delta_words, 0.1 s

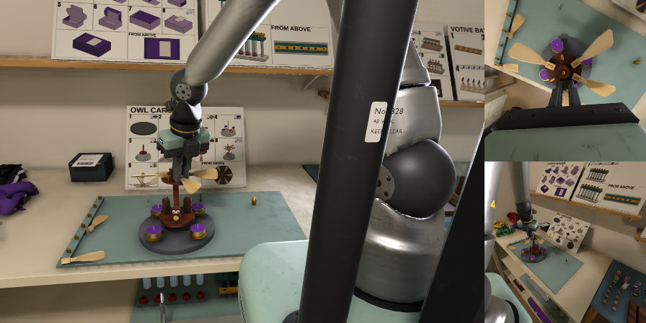R -137 309 680, -14 98 17, 78 0 62, 11. Camera 1295, 1 36 93, 100 -4 0

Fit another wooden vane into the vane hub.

R open 14
